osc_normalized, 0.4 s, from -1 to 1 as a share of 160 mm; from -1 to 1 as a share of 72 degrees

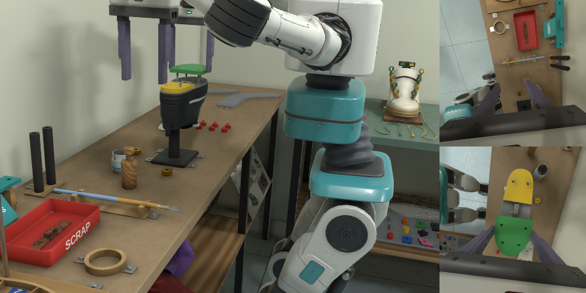R 432 -45 246, 0 0 -100, 100 2 0, 99. L 392 362 291, 0 0 -100, 100 -1 0, 70. Base. Camera -19 1282 485, 24 -91 -32, -96 -27 4

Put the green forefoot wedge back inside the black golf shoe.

[0.000, 0.000, -0.060, 0.000, 0.000, 0.000, -0.45, 0.000, 0.000, 0.000, 0.000, 0.000, 0.000, -0.09, 0.000, 0.000, 0.000]
